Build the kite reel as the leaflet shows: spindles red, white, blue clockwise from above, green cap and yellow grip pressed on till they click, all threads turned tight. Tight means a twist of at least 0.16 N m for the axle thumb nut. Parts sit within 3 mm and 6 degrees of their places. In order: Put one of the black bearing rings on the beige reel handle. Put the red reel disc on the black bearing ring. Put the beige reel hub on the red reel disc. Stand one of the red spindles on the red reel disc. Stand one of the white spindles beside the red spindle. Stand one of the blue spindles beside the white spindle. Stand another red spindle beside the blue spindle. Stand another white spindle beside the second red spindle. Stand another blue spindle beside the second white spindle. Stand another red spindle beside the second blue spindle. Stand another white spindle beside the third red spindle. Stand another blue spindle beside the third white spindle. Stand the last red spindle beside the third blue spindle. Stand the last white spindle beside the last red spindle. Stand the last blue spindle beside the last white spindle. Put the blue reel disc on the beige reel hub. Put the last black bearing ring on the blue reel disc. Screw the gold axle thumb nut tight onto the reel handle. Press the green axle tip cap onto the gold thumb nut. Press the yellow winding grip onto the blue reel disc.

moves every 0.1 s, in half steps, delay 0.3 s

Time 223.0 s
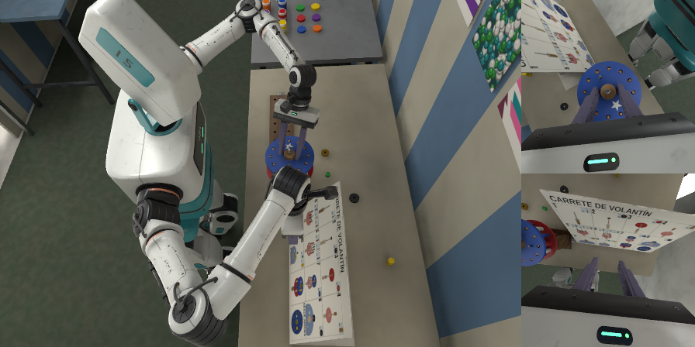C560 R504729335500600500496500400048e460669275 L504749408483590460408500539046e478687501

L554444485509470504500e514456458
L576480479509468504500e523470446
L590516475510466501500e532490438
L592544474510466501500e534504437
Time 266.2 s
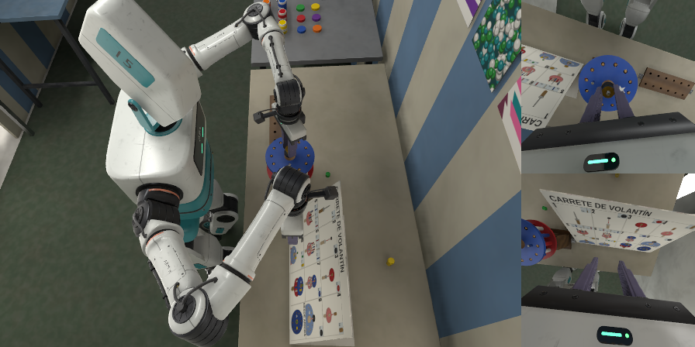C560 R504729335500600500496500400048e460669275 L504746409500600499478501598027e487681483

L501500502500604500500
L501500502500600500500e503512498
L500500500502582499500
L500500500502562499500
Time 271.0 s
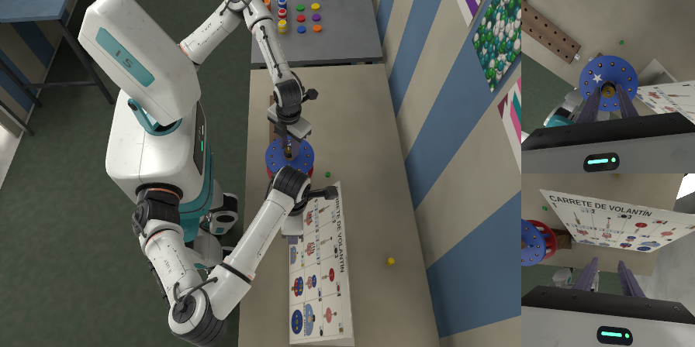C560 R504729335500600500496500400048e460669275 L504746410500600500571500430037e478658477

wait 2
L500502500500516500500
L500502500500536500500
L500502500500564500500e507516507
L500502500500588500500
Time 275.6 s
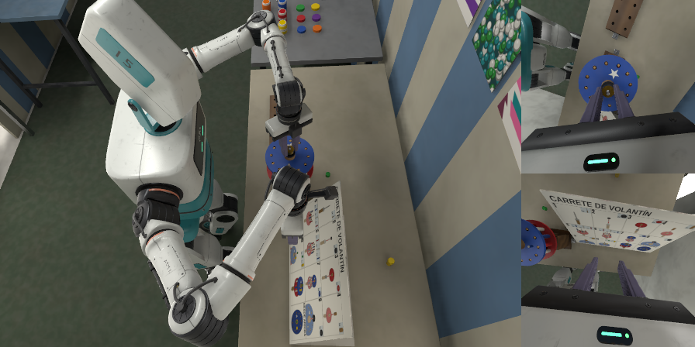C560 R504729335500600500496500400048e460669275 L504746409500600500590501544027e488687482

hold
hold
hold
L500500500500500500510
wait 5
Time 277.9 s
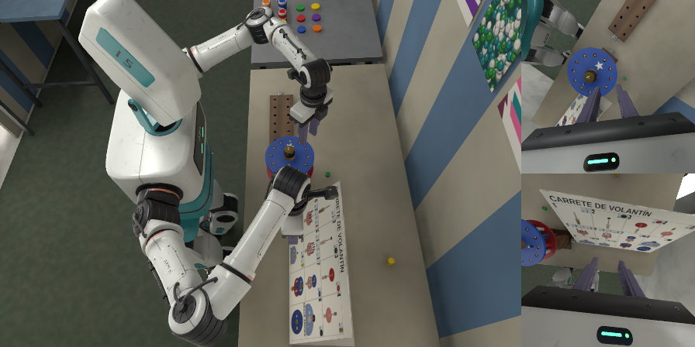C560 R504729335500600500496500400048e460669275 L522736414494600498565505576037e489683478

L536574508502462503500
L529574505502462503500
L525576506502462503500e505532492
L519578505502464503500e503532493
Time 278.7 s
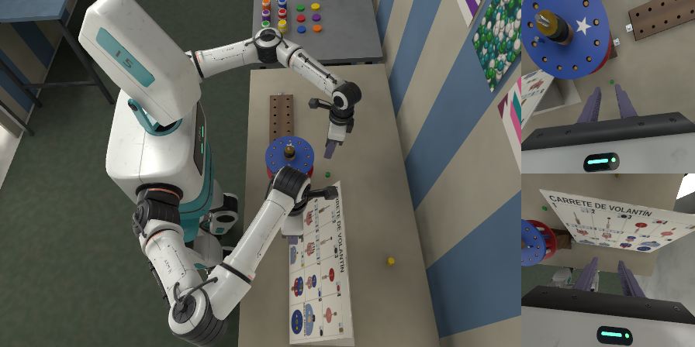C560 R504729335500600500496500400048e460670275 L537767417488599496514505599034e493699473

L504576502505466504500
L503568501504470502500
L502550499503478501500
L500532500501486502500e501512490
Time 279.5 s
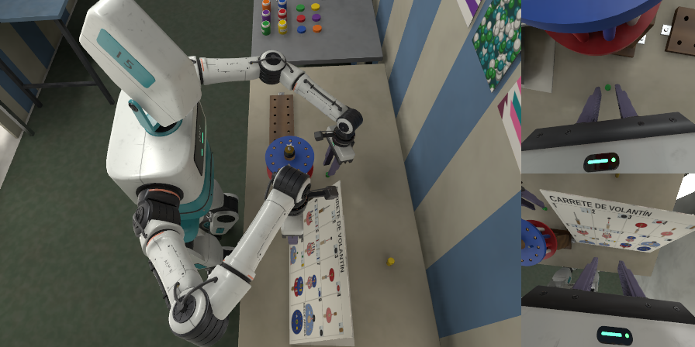C560 R504729335500600500496500400048e460669275 L540794418483598495470500595034e493712467

hold
L501508497
L500520496
L498534497
L499540498
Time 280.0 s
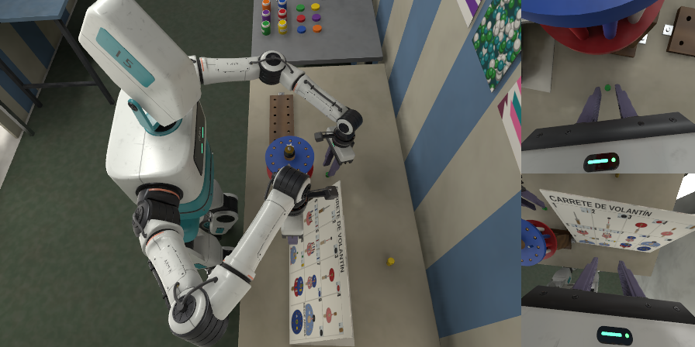C560 R504729335500600500496500400048e460669275 L540794418483598495470500596034e493713467

L499530498
L500518500
hold
L500502500
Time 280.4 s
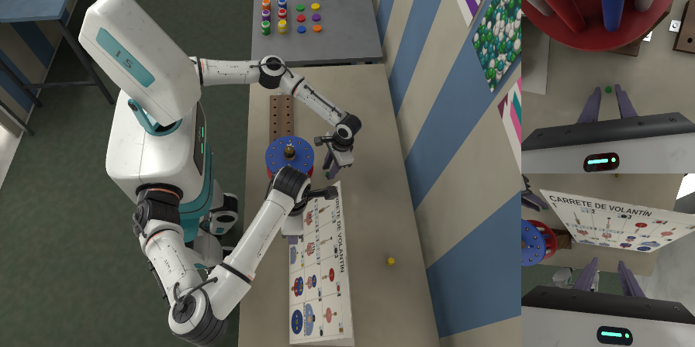C560 R504729335500600500496500400048e460669275 L539802417483598495470500596034e493717465

L500500500500500500473
hold
hold
hold
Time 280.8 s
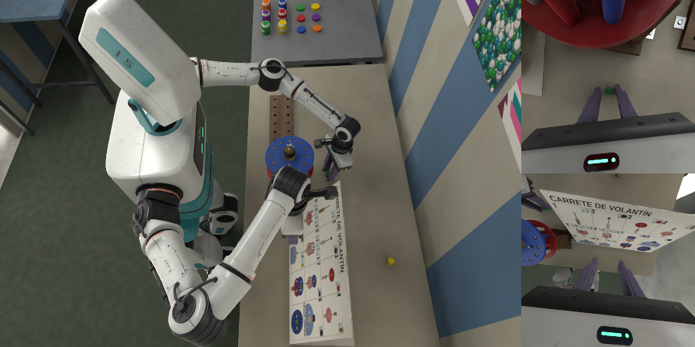C560 R504729335500600500496500400048e460669275 L539803417483598495471500596034e492717464

hold
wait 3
L500486500
L500470500500498500500
L500446500502492499500
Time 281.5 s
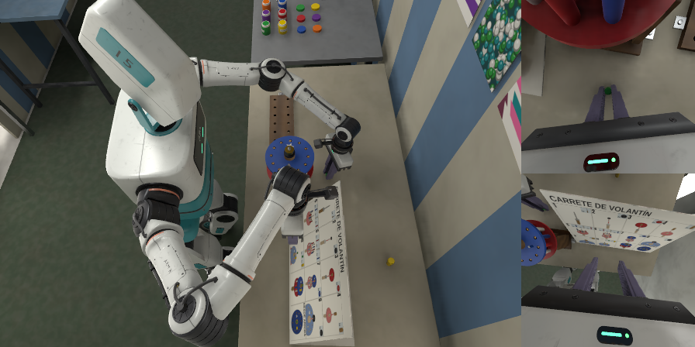C560 R504729335500600500496500400048e460669275 L539803417483598495471500596016e492717464

L499424498502484499500e504456521
L496406498500480500500e501444528
L493400497500478500500e500446526
L491398496501476502500e498448523
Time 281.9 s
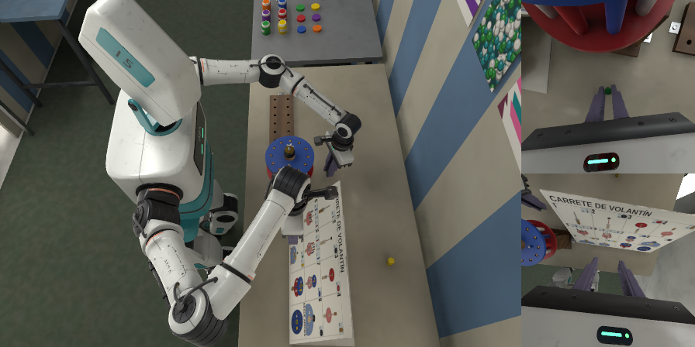C560 R504729335500600500496500400048e460669275 L539794417484599495466500594016e493711468

L486396497499476503500e497450518
L482396494498478501500e494448520
L478400495500478500500e491450520
L470402493501478502500e489448516
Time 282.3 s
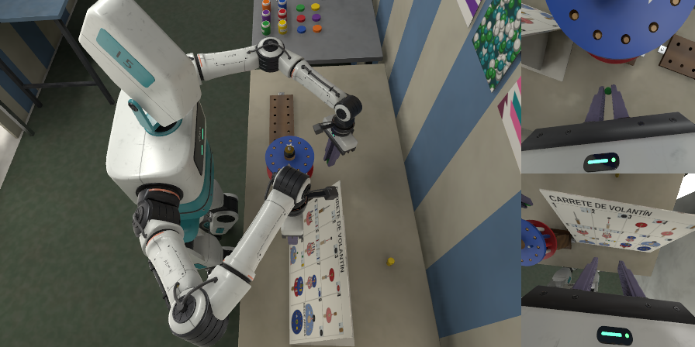C560 R504729335500600500496500400048e460669275 L538772416486599492451500587016e492699474

L463404490501478502500
L452410487499478503500
L442418486499476503500
L428434483498476501500
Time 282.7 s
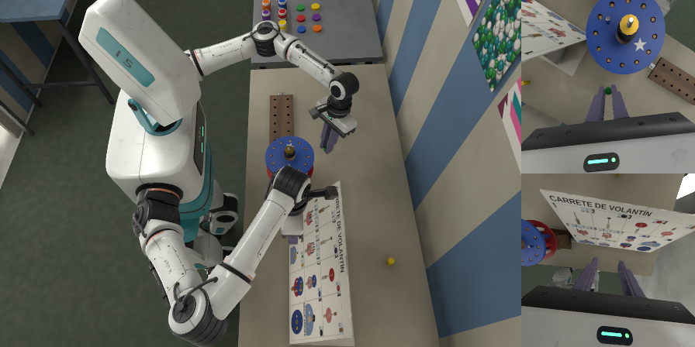C560 R504729335500600500496500400048e460669275 L532750415488599490436500577016e490688478

L417452480498478501500e480470529
L415480480499480503500e482476525
L422504480499482503500
L448520488499488503500
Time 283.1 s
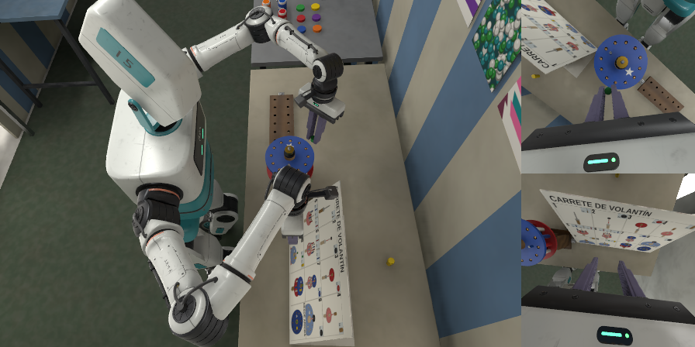C560 R504729335500600500496500400048e460669275 L518734412490599487424501565016e486680485

L475522494499494503500
L492516498499496503500
L499506498
hold
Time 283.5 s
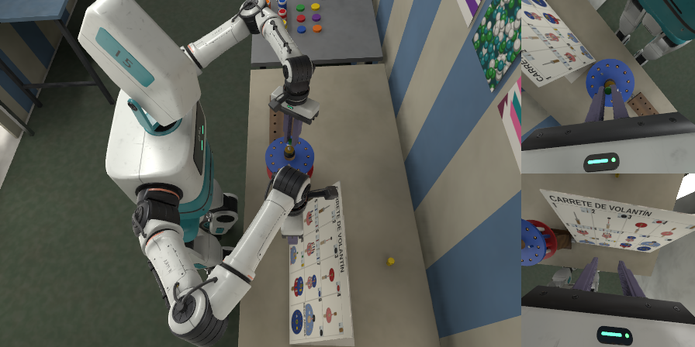C560 R504729335500600500496500400048e460669275 L504735409491599486417500555016e484680488

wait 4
L500502500
L501504502
L503508501
L502510499
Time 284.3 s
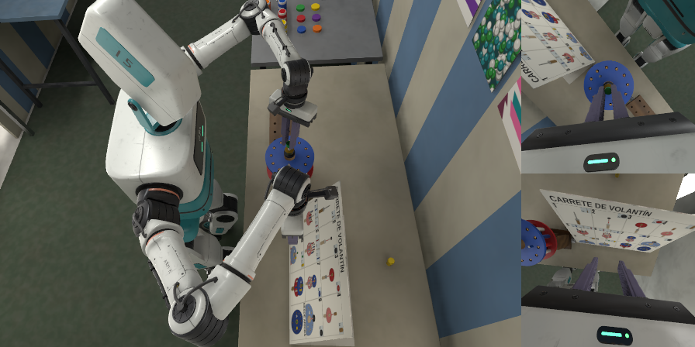C560 R504729335500600500496500400048e460669275 L504736409491599486416500554016e484680488

L500510500
L500510500
L500510500
L500510500
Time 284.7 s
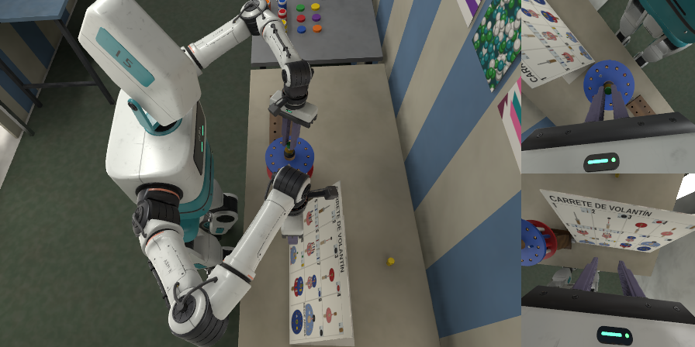C560 R504729335500600500496500400048e460669275 L504738409491599486416500554016e484681488

L500512500
L500510500
L500510500
L500512500
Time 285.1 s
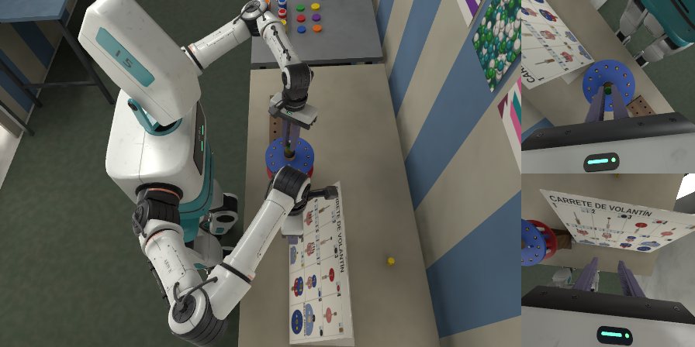C560 R504729336500600500496500400048e460669275 L504740409491599486416500554016e485682488

L500514500
hold
hold
L500506500
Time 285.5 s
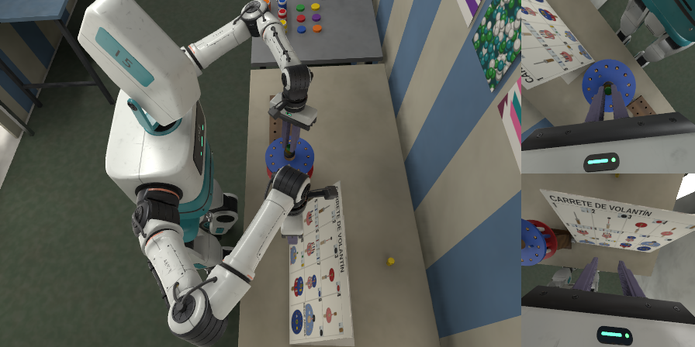C560 R504729336500600500496500400048e460669275 L504741409491599485416500554016e485683489

L500502500500500500514
L499500498
hold
hold
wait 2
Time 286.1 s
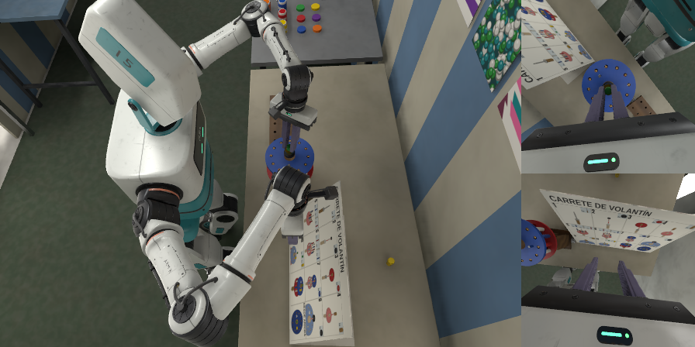C560 R504729335500600500496500400048e460669275 L504741409491599485416500554030e485683489

L501488502
L500474504
L497464518503500498500e489474505
L494458536509500495500
L490456565512500493500
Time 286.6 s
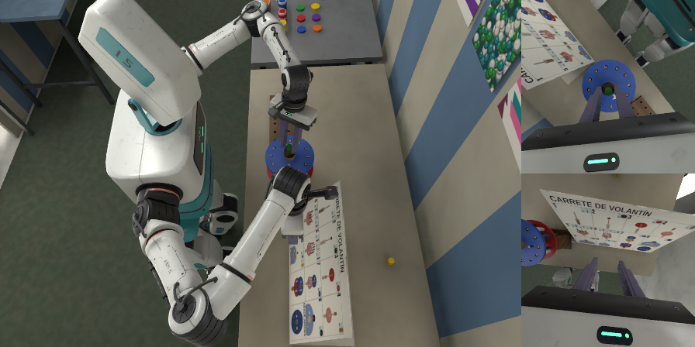C560 R504729335500600500496500400048e460669275 L504739409491599485416500554030e484682489

L488462587514500492500
L487474593514500492500
L488486583513500494500e461490547
L492500556510500496500
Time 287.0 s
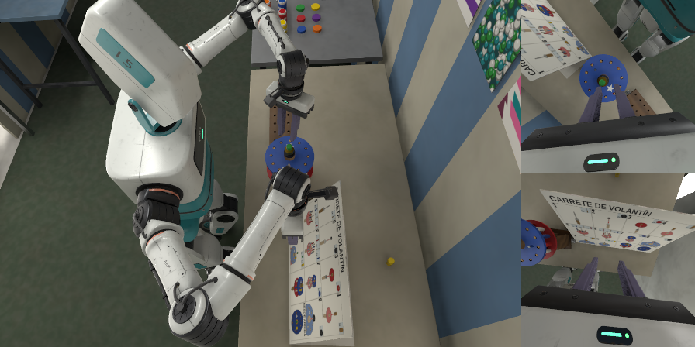C560 R504729335500600500496500400048e460669275 L503730419495600492416501554030e478676496

L496512528506502499500
L497512511
hold
L500500500
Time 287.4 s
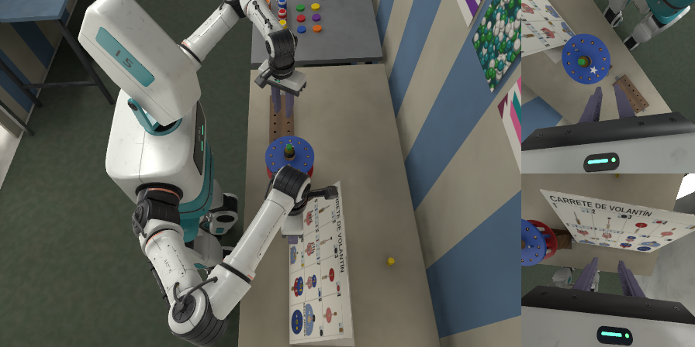C560 R504729336500600500496500400048e460669275 L501728435500600499416501554030e472676503

hold
B500500501
B500500509
B500500523
B500500539
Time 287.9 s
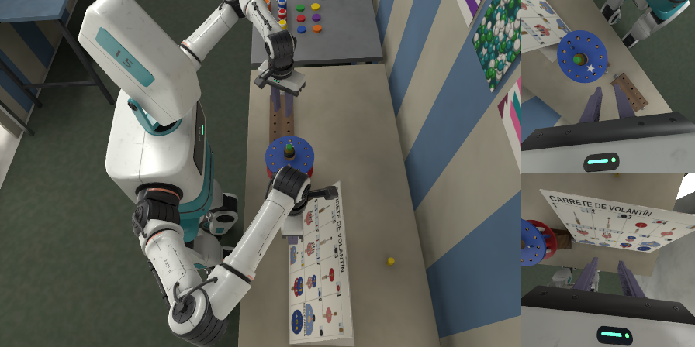C560 R504729336500600500496500400048e460669275 L500729435500600500416500555030e472676503

R502500503 L499500503 B500500552
L499500503500498500500 B500500562
B500500567
B500500568
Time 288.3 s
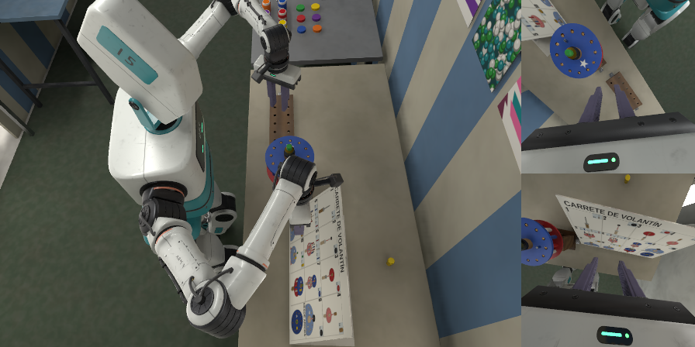C560 R510729346500600500507500400048e473669282 L495729445500600500411500546030e460676510

B500500565
B500500558
B500500546
B500500531
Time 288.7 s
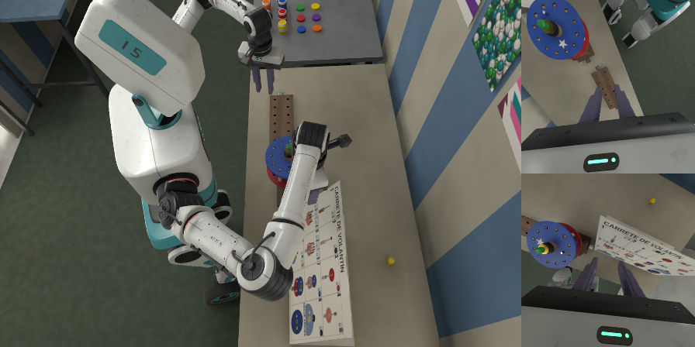C560 R518729369500600500527500404048e495669298 L483729462500600500403500526030e435676518

R500500498 B500500515
R499500496 L502500498
hold
hold
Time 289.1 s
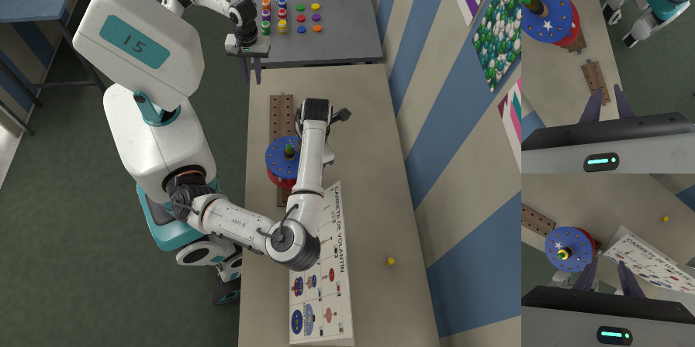C560 R520729380500600499537499407048e504669307 L476729470500600500401500516030e422676521

hold
R504492497
R513484490
R533484475
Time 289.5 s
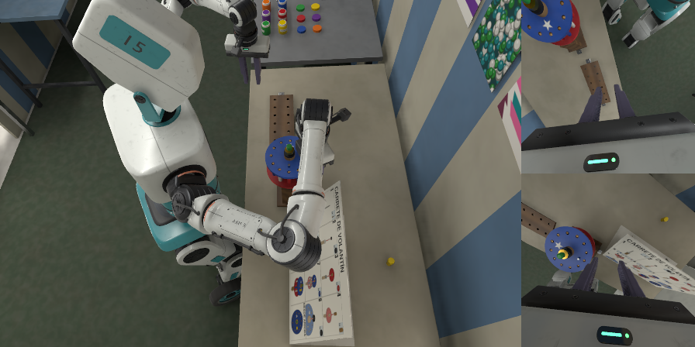C560 R519729379500600500537500407048e504669306 L476729469500600500401500516030e423676520

R555490460500498500500
R571502448
R581512442500498500500
R583520440
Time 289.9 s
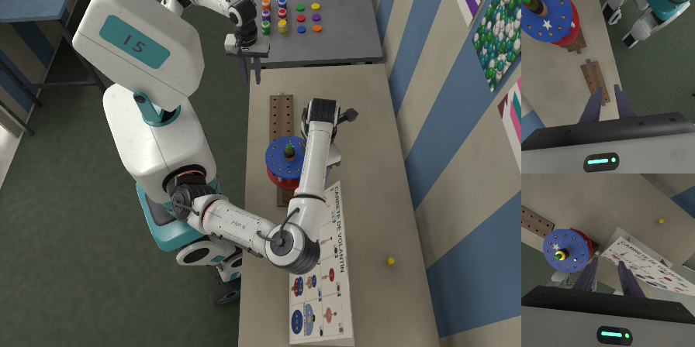C560 R526726374500600500537500407048e503671304 L476729469500600500401500516030e423676520

R581528440498496498500e498518488
R579534443e501514494
R577538445500498498500e503518495
R575546445500498498500e506520497
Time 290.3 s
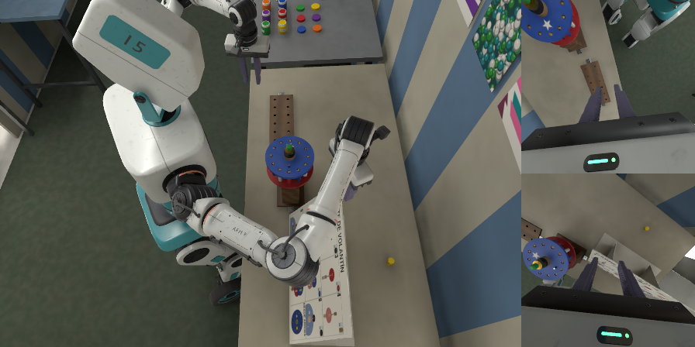C560 R544730361499600500539500408048e503676300 L476729469500600500401500516030e423676520

R573554447500498498492e510522503
R570560452500498498500e513518508
R566566454500496498500
R561572459
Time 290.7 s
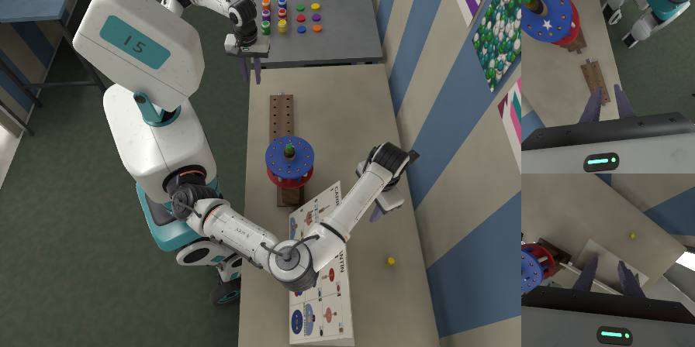C560 R560740349499600500540500409048e504681300 L476729469500600500401500516030e423676520

R555580462500498498500
R548586467500498498500
R541590474500498498500
R533594479500496498500
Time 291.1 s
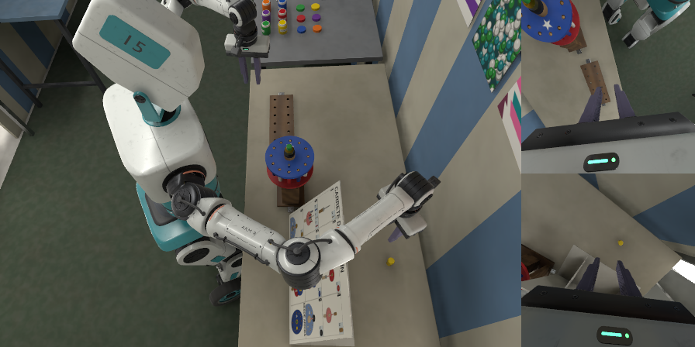C560 R573756339499600500542501409040e508686303 L476729469500600500401500516030e423676520

R526598484
R517594492
R512584496500498498500
R506560499
